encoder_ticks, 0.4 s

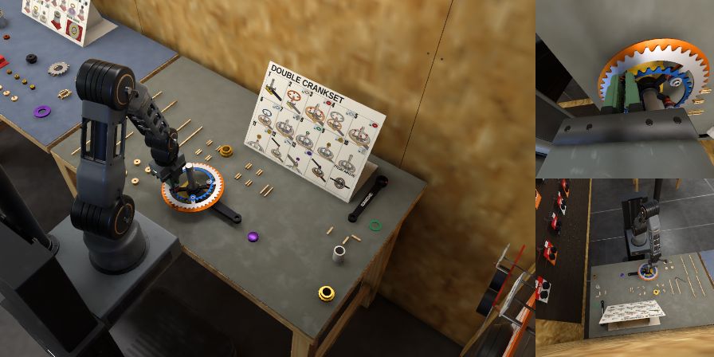R joints -16 21 140 0 19 -69, 340 79 72, 0 0 -100, 100 -9 0, 8. Torso joints 584. Base. Camera -278 -723 1273, 51 36 -78, 58 -82 0
1870,2289,3637,2046,2267,1259,8,584,0,0,2048

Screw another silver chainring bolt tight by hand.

1871,2292,3632,2046,2269,1353,22,584,0,0,2048
